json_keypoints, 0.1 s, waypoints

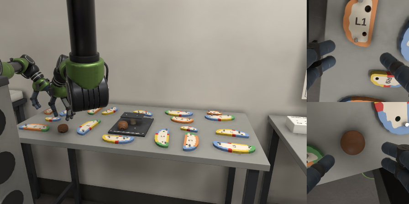R 398 97 83, 0 0 -100, -24 -97 1, 62, tips 0 -40 145, 12 39 146, -12 39 146. L 569 314 52, 0 0 -100, 14 -99 0, 59, tips 0 38 145, 12 -37 146, -12 -37 146. Base. Camera -421 -483 452, 93 19 -32, 20 -98 0
{"right": {"points": [398.7, 97.1, 203.1, 408.3, 136.2, 82.8, 388.3, 56.9, 83.3], "thumb": [0.0, -39.9, 145.2], "index": [11.5, 38.9, 146.5], "middle": [-11.5, 38.9, 146.5]}, "left": {"points": [568.3, 314.4, 171.9, 574.1, 275.3, 51.9, 563.1, 353.1, 51.8], "thumb": [0.0, 38.4, 145.0], "index": [11.5, -37.4, 146.3], "middle": [-11.5, -37.1, 146.5]}, "base": [0.0, 0.0, 0.000]}

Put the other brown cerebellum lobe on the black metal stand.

{"right": {"points": [399.2, 95.2, 202.9, 409.0, 134.7, 82.8, 389.4, 55.0, 83.0], "thumb": [0.0, -39.7, 145.3], "index": [11.5, 38.4, 146.5], "middle": [-11.5, 38.4, 146.5]}, "left": {"points": [569.4, 312.2, 172.1, 575.0, 273.3, 52.1, 563.5, 351.2, 52.1], "thumb": [0.0, 38.0, 145.0], "index": [11.5, -37.8, 146.4], "middle": [-11.5, -36.5, 146.5]}}
